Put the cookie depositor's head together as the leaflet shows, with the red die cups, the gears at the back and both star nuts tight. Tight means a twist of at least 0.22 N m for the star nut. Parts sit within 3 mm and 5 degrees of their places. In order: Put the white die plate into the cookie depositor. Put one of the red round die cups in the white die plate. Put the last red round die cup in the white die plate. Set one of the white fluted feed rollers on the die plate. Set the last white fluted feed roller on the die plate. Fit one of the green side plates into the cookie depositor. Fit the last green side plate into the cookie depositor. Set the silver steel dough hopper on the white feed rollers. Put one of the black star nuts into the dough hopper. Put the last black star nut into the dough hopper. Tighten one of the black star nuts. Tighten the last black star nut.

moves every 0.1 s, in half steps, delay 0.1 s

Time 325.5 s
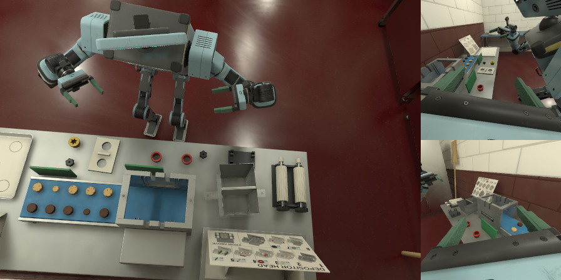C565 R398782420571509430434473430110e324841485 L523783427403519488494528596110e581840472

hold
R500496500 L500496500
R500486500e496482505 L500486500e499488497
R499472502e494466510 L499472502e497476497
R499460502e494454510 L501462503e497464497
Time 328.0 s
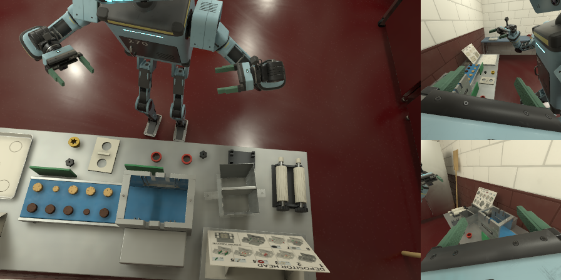C565 R398744420571509430434473430110e323798494 L523745427403519488494528596110e578802473

R499514497505500504460
R498538490512498514460
R496562483518496520460
R494578478522496524461
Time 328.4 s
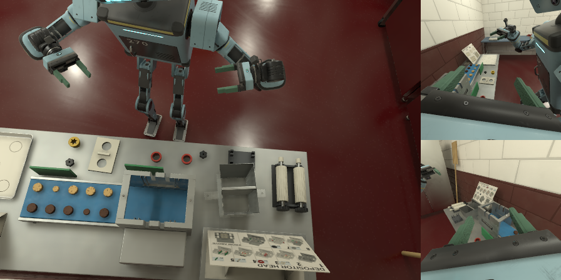C565 R397752418570521432437473427064e322796494 L523745427403519488494528596110e578802473

R493590475524496525500
R492598473524494525500
R491604475523492523500
R491604475521492522500
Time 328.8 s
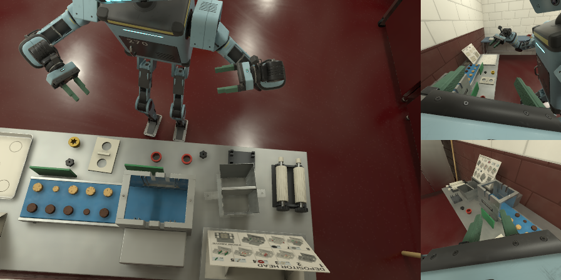C565 R396770413568542440445475420040e321795494 L523745427403519488494528596110e578802473

R491604475518492518500
R491602475516490513500
R490602476515490511500
R488602476511490509500
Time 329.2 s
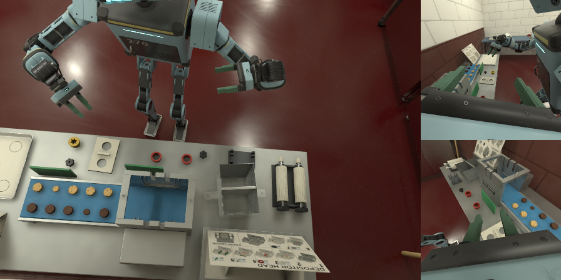C565 R394793407566558452454480414040e323798493 L523745427403519488494528596110e578802473

R488602476510488506500
R488602476510488506500
R488600476510486508500
R488602478512486512500
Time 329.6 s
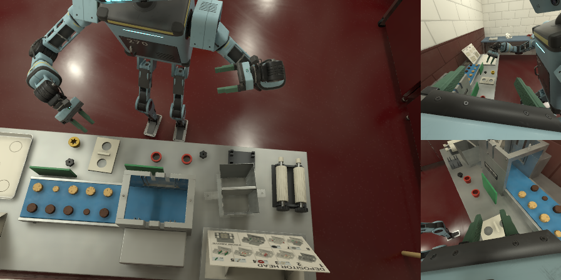C565 R392816402566565463463485408040e327803491 L523745427403519488494528596110e578802473

R487602479515484517500
R484602480516482520500
R483596484517482522500
R484588487518482525500
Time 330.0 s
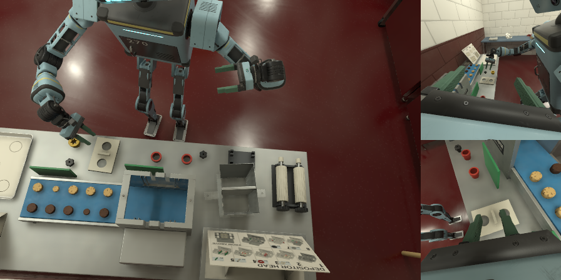C565 R388841397560578482479493402040e335806482 L523745427403519488494528596110e578802473

R485570489514484523500
R488552493511488520500
R493532497508494512500
R499512497502498505500
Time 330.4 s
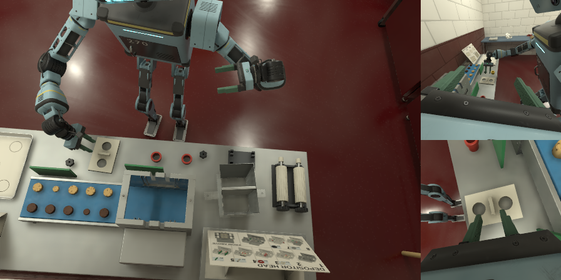C565 R386853396550586494489500401040e341805474 L523745427403519488494528596110e578802473

hold
hold
R500502500
R510518498
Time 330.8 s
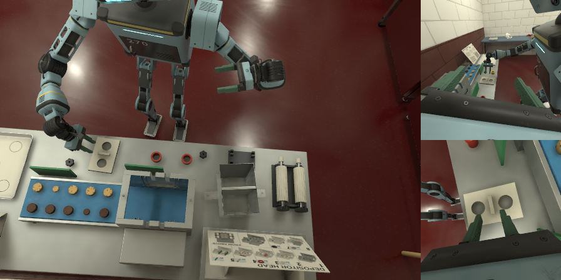C565 R386853395550587494489500401040e341805474 L523745427403519488494528596110e578802473

R521536496502500501500
R528546496
R528546496
R526542496
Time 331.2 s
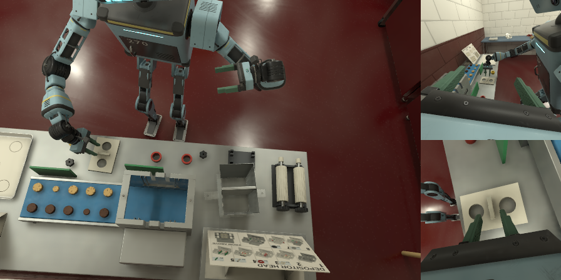C565 R390861395549587495489501401040e344807473 L523745427403519488494528596110e578802473

R521536496
R519530497499500502500
R516526498
R509516499
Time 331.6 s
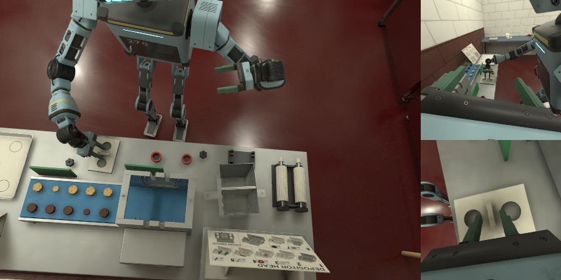C565 R395869394549587495489500401040e349809471 L523745427403519488494528596110e578802473

R502506501
hold
hold
R500500500500500500460
hold
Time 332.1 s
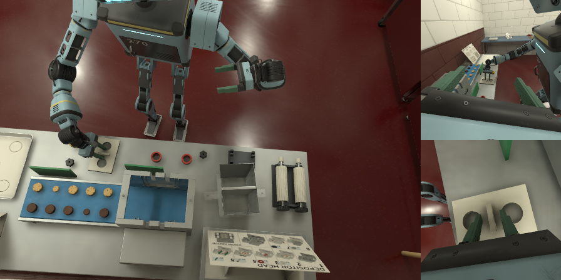C565 R396870394549587495489500401033e350810471 L523745427403519488494528596110e578802473

hold
hold
hold
hold
R500488500
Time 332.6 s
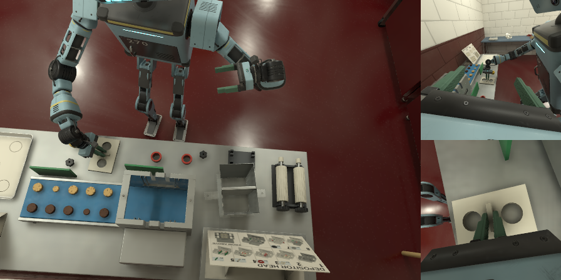C565 R396870394549587495489500401012e350810471 L523745427403519488494528596110e578802473

R503468499
R506446496e493490497
R510432491
R519424486500502500500
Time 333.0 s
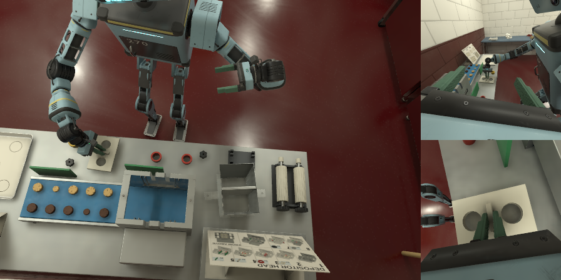C565 R397861393549587495489500401012e349808470 L523745427403519488494528596110e578802473

R527414483
R532408481
R533404477
R533406477
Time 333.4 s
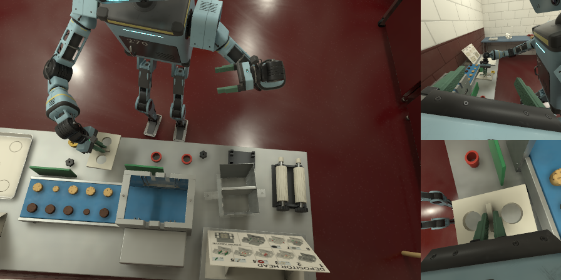C565 R403841389548587494488500401012e349802464 L523745427403519488494528596110e578802473

R535406478501502498500
R534406480
R533406479
R534406480498500499500e526462463
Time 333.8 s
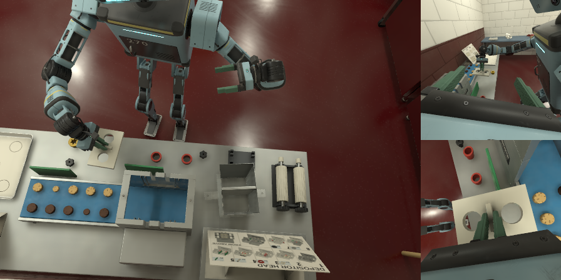C565 R410824385549587494487501401012e352795458 L523745427403519488494528596110e578802473

R535406478
R534410480
R532412481500502500500
R527428483
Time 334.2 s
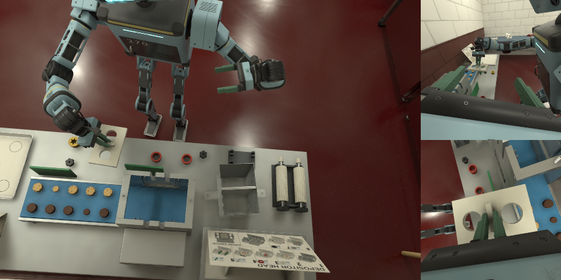C565 R418802380549587494486501401012e360783448 L523745427403519488494528596110e578802473

R520444489
R511466494
hold
hold
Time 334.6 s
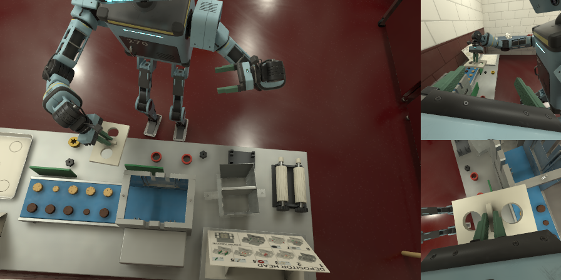C565 R421794379549587494486500401012e363777445 L523745427403519488494528596110e578802473

R500500500
R500498500
B503502501
B511507505
B522515510
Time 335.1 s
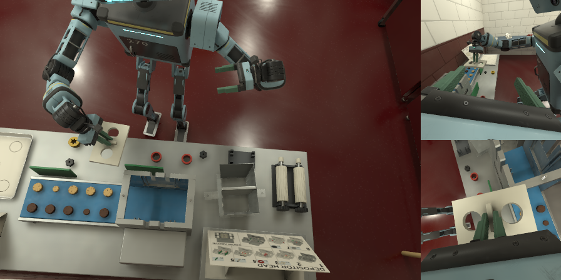C565 R422794378549587493486500401012e364777443 L523744427403519488494528596110e580802471

B533522514
B542528517
B548532520
B549533521
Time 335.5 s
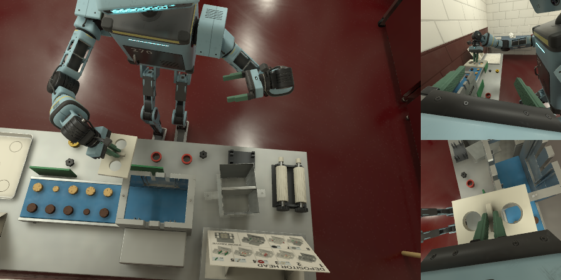C565 R436794360549587496491500400012e377777420 L535745413403519483489528595110e591802459

B548532520
B543529518
B536524516
B527518512
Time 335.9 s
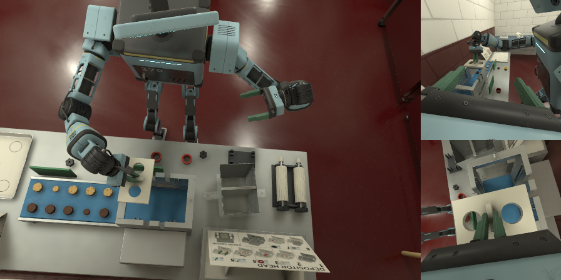C565 R454794339549587499496501400012e390777400 L551745397404519479484528595110e601802448

B516510507
hold
hold
hold
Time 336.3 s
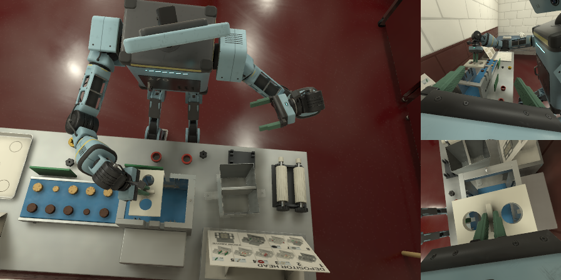C565 R463794330549587500498501400012e396777390 L558745390405519476482528594110e607802443

hold
hold
hold
hold
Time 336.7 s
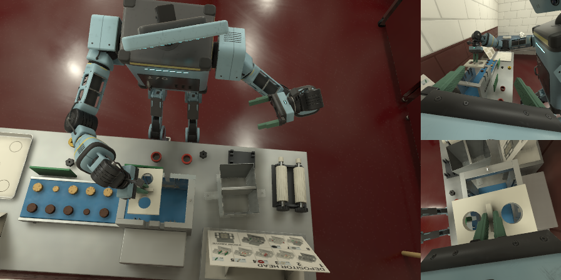C565 R462794331549587500498500400012e396777390 L557745391405519476482528594110e606802444

hold
hold
hold
R510514498
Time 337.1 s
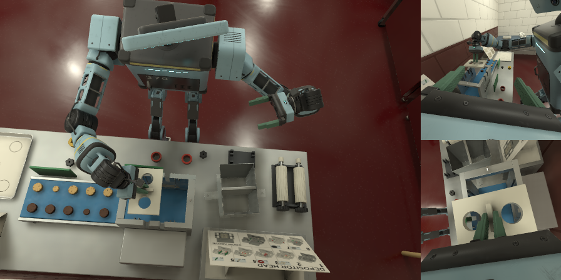C565 R462794331549587500498500400012e396777390 L557745391405519476482528594110e607802444

R522532494500502500500
R532546492501504498500
R535548489499504497500
R530540491
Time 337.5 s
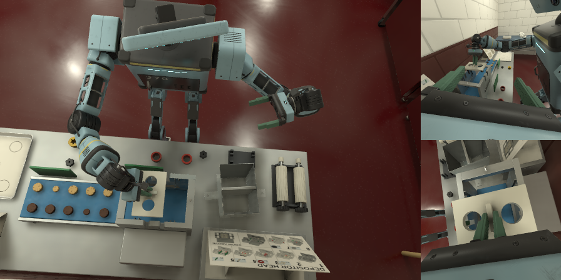C565 R466800329549587499497501400012e399780390 L557745391405519476482528594110e607802444

R522530494
R510514498
R503502499
hold
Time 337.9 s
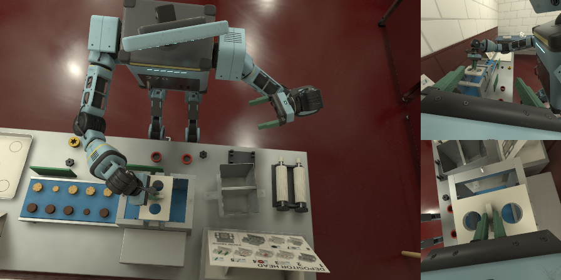C565 R471807328550587498496500400012e402783390 L557745391405519476482528594110e607802444

hold
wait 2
R499508502499502502500
R500518504
R500526504
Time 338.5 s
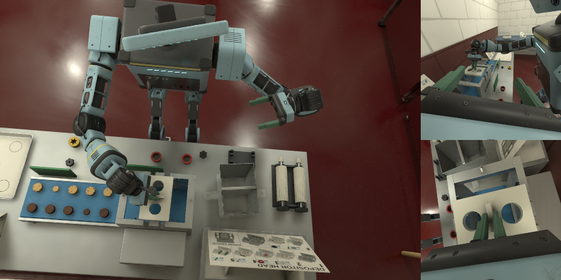C565 R471809328549587497495500400012e402784390 L557745391405519476482528594110e607802444

R499528502
R498538499
R498548499
R499558502
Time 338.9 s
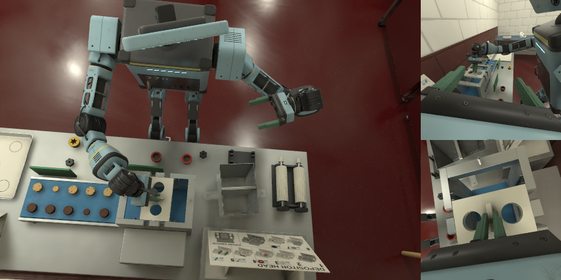C565 R471818328549587498495500400012e402788392 L557745391405519476482528594110e607802444

R500562500
R500564500
R500558500
R499546502
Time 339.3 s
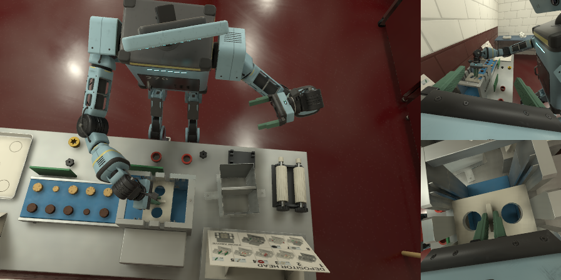C565 R471832328549587498495500400012e403793394 L557745391405519476482528594110e607802444

R500532500
R502524501
R502520501
R499512502
